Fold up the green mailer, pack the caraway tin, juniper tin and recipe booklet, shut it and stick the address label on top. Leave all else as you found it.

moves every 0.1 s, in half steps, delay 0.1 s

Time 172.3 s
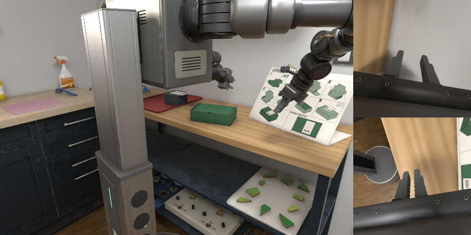C519 R599570467469585542577497564010e621489379 L582566587559542569525410535036e499503583

hold
hold
B499500504
B496500515
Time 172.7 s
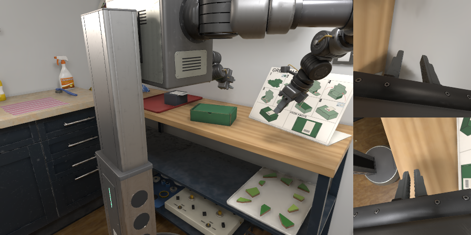C519 R599570466469585542577497564010e621489379 L583566587559542569525409535036e499503583

B492500532
R496498501 L494498502 B487499548
B484499562
R493496504 L490498503 B482499570
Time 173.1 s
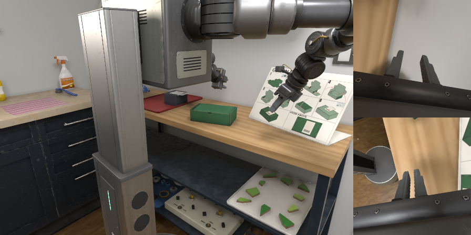C519 R595571474465585539571497570010e623489389 L569566593553543573522410536036e486503583

R496498501500498500500 B481499573
R500500500 L500500500 B481499572
B482499568
B485499556
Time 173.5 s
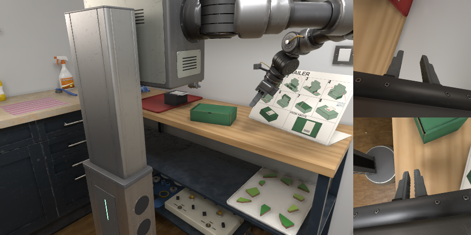C519 R579570492458585531555497583010e626489415 L530566604537543582514410540036e451503577

B488499544
R502500499 L502500499 B493500527
R504502499 L506500500
R506502498500502500500 L508500500
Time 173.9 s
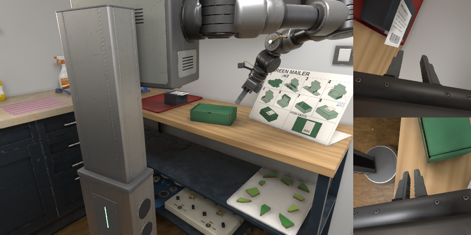C519 R567570502454585525543497590010e624489432 L504566606526542587509409542036e430502569

hold
hold
R498498499 L498500499
hold
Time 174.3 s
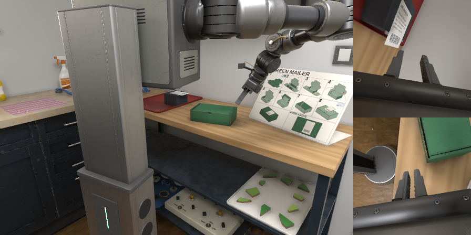C519 R568571502454585525544497590010e624489431 L505566606526542587509410542036e430503569

hold
hold
L511502503495488497500
L517504508492474494500
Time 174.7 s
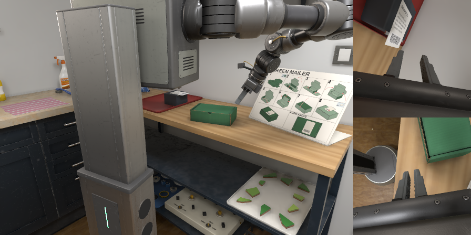C519 R568570502455585526544497590010e624489431 L505566606526542587509410542036e430503569

L524508510489458491500e562614453
L529510513488448489500e584612438
L532512512492442488500e602586434
L530514510497440488500
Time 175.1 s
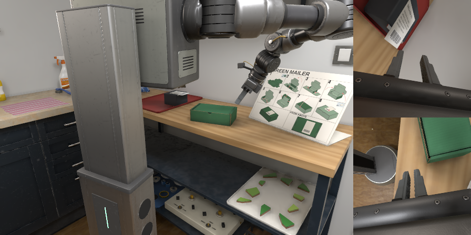C519 R568570502455585526544497590010e624489431 L509566607511547588496412547036e440521561

L529508508504444491500
L527506507508450491497
L523500506510460493497
L518498505511472495500
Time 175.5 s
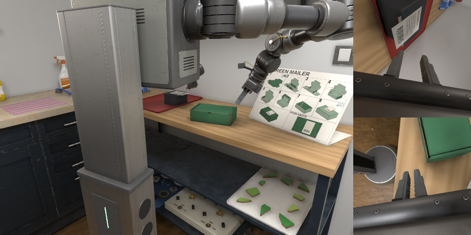C519 R568570502455585526544497590010e624489431 L515569610477549584469414541036e461526551

L511496503507486496500
hold
hold
hold
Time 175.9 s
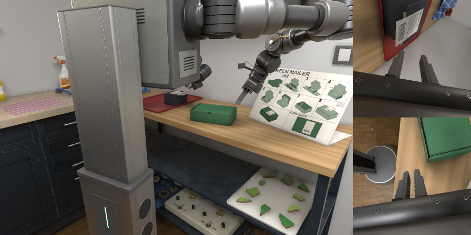C519 R568570502454585526544497590010e624489431 L518569610467545583462413532033e469522547

L501498502500500500500
L500498500
hold
hold
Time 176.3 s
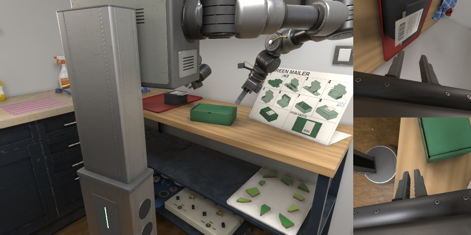C519 R568570502455585526544497590010e624489431 L518569611468545583462413532033e469522547

hold
L499514502
L497532505500498500500
L494550508
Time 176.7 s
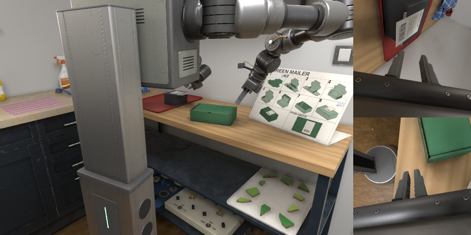C519 R568570502455585526544497590010e624489431 L517571611467545583462413532033e469522547

L489558512500498500497
L476554519500500500497
L470542525
L470528525
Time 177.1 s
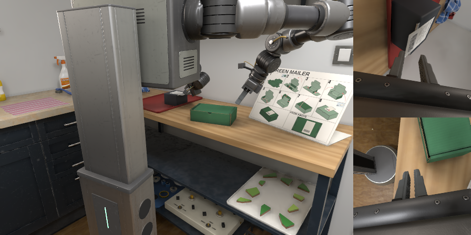C519 R568570502455585526544497590010e624489431 L515581614466545583462413532030e471524544

L476518519
L488510510
hold
hold
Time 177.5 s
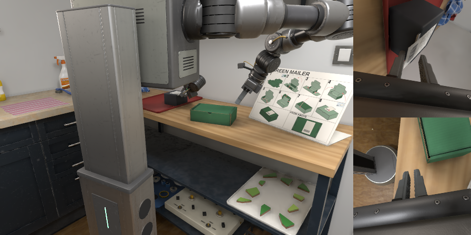C519 R568570502455585526544497590010e624489431 L510585617467545583462413532030e468526546

L500498500500500500470
hold
hold
hold
